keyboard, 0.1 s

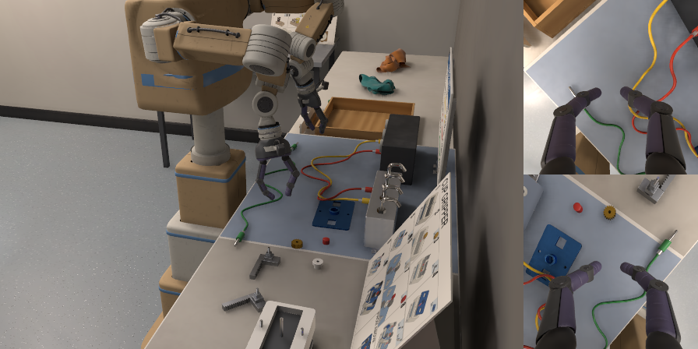R 32 690 1230, 14 95 -27, -96 7 -26, 28, tips 0 -22 146, 0 22 147. L 169 691 1669, 26 95 15, 60 -4 -80, 28, tips 0 22 146, 0 -22 147. Base. Camera 1647, -1 46 89, 100 2 0

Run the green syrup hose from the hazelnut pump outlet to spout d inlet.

R> a15 f3 s9 e4 j1 L> a11 f4 w5 q4
